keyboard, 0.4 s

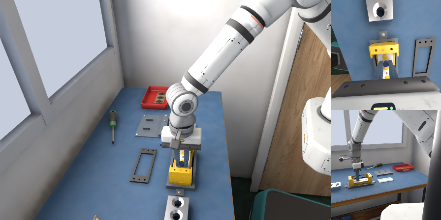R 33 524 522, 1 100 0, -99 1 15, 14. Camera 1371, -2 54 84, 100 3 0

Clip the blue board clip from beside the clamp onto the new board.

> f10 x14
